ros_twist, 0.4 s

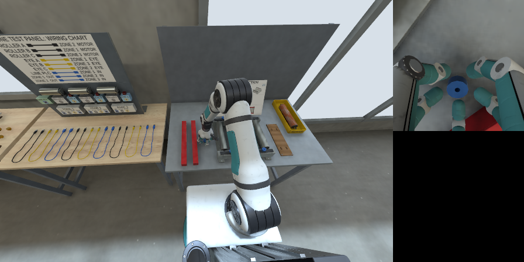R 567 85 25, 0 0 -100, 18 98 0, 42, tips 0 -29 146, 28 -9 146, 17 24 147, -17 24 146, -27 -9 146. Base. Camera 17 183 886, 60 -3 -80, -6 -100 0

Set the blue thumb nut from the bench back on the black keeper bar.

twist: {linear: {x: 0.001, y: -0.001, z: -0.002}, angular: {x: 0.02, y: 0.01, z: 0.00}}
gripper: {position: 0.040}
thumb: {thumb_x: 0.000, thumb_y: 0.003, thumb_z: 0.000}
index: {index_x: -0.002, index_y: 0.001, index_z: 0.000}
middle: {middle_x: -0.002, middle_y: -0.003, middle_z: 0.000}
ring: {ring_x: 0.002, ring_y: -0.003, ring_z: 0.000}
little: {little_x: 0.003, little_y: 0.000, little_z: 0.000}
cmd_vel: {linear: {x: 0.000, y: 0.000}, angular: {z: 0.000}}
